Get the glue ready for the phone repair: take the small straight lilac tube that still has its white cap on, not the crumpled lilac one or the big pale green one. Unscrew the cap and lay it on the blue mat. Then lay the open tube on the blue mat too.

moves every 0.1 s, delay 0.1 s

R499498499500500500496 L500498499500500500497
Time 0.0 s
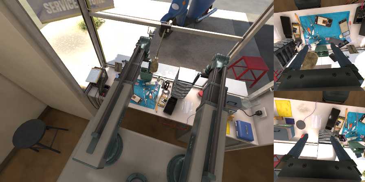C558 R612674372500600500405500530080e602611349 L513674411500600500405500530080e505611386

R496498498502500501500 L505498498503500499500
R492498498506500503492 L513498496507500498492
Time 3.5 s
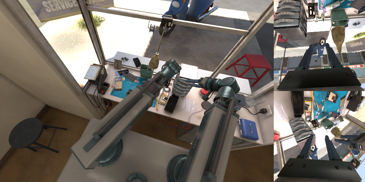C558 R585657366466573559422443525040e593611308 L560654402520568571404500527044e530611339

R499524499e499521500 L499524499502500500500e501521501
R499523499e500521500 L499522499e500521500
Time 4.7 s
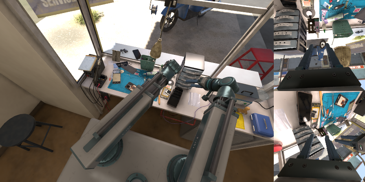C558 R585657366466573559422443525040e593611308 L559654402519568571404500527044e530611339

R500525499e500522500 L499524499e500522501
R500524499e500521501 L500524499e500521501
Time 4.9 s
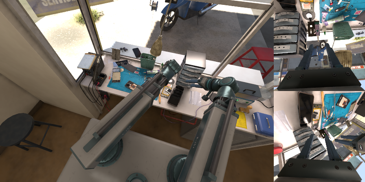C558 R585658366466573559421444525040e593611308 L559654402519568570404500527044e530611339

R499523499e500521500 L500523499e500521500
R499523499e500521500 L499523499e500521500
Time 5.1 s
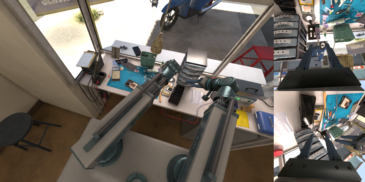C558 R585657366466573559422443525040e593611308 L560654402519568570404500527044e530611339

R499523500e500522500 L499523499e499522500
R499522500e500521500 L499522500e500521500
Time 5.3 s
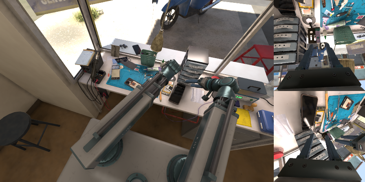C558 R585657366466573559422443525040e593611308 L559654402519568571404500527044e530611339

R500520499e500521499 L500520500e499521499
R500516499e501520497 L500516499e499520498
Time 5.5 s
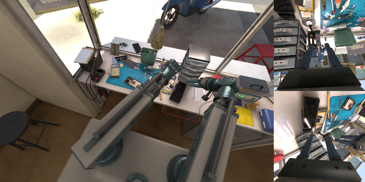C558 R585657366466573560422443525040e593611308 L560654402519568571404500527044e530611338

R499511499e500514498 L499511499e499514498
R499506499e500508499 L499506499e499508499
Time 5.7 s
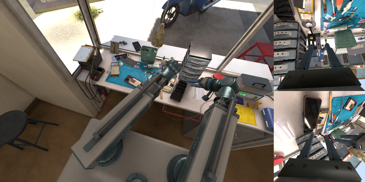C558 R585657366465572560422442524040e593611307 L559653402520567572404500527044e530611338

hold
hold
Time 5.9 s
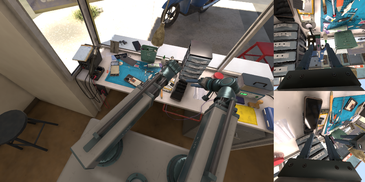C558 R585657366465572560422442524040e593611307 L559653402520567572404500527044e530611338

R500498499499503502500 L500498500500500500497
R500499499493516514500 L502501504499501500500
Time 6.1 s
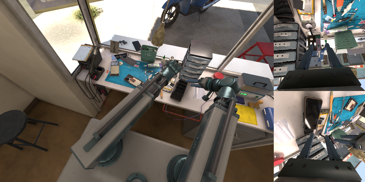C558 R585657366466572561423441526040e593611307 L560653402520567572404500527044e530611338

R499499500486531526500 L504503508497501500500
R499499500482537531500 L506505513496501501500
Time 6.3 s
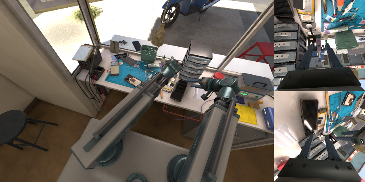C558 R585657366466572561444433548040e593611307 L561654404520568570404500527044e531611341

R499498499482538533500 L507506516495501501500
R500499499482538533500 L506505516496501501500
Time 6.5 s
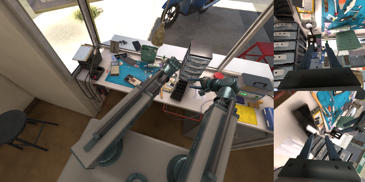C558 R585657366465572560478431569040e593611307 L562656407520571568404500528041e533611346

R500499499482539533500 L504503514497500501500
R499498500482539533500 L503502511
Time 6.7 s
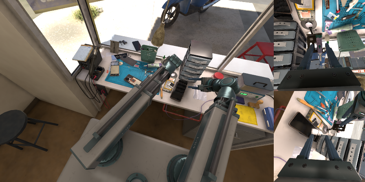C558 R585657366466572560517442579040e593611307 L563657411520573566404500528041e534611350

R499498500482538532500 L502501508499500500497
R499499499482538532500 L501500506
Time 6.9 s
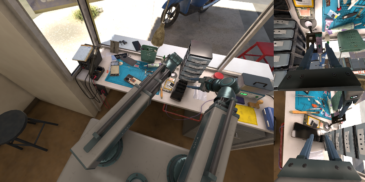C558 R585657366465572560553462576040e593611307 L564658413519573565404500528038e535611352

R499499499484535530500 L501499504500500500500
R499498499490522518500
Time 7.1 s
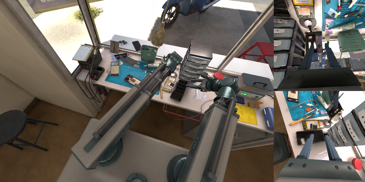C558 R585657366466572560573480566040e593611307 L564658414519574565404500528038e536611353

hold
hold
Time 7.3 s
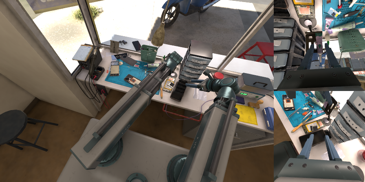C558 R585656366466572561582492556040e593611307 L564658414519573565404500528038e536611354

hold
R500498499500500500500
hold
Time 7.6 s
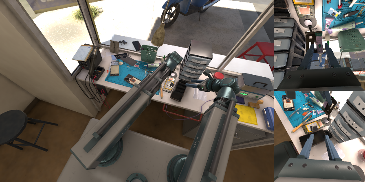C558 R585656366466572561582492556040e593611307 L564658414519573565404500528038e536611354

hold
hold
L500499500500500500492
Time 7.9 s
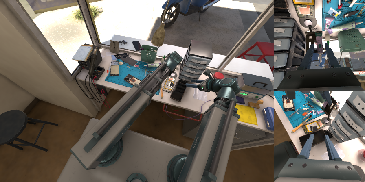C558 R585656366466572561582492556040e593611307 L564658414519573565404500528038e536611354

hold
hold
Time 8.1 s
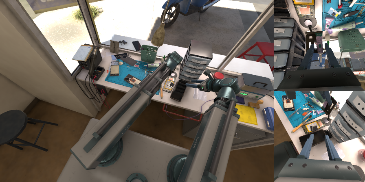C558 R585656366466572561582492556040e593611307 L565658414519573565404500528038e536611354

hold
L499498499500500500492
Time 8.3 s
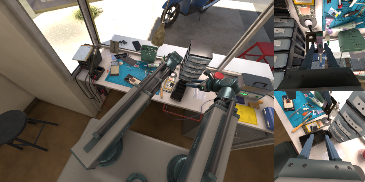C558 R585656366466572561582492556040e593611307 L565658414519573565404500528030e536611354

L499498499500500500492
L500498499500500500492
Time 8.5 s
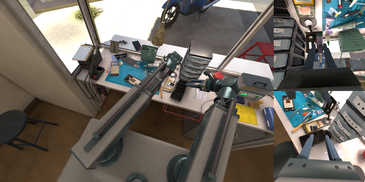C558 R585656366466572561582492556040e593611307 L565658414519573565404500528022e536611354

L500499499500500500492
hold
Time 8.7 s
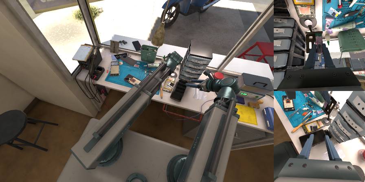C558 R585656366466572561582492556040e593611307 L565658414519573565404500528020e536611354

hold
R499499500495508507500 L499496500501500499492
R499499500488524521500 L499492500504501498500
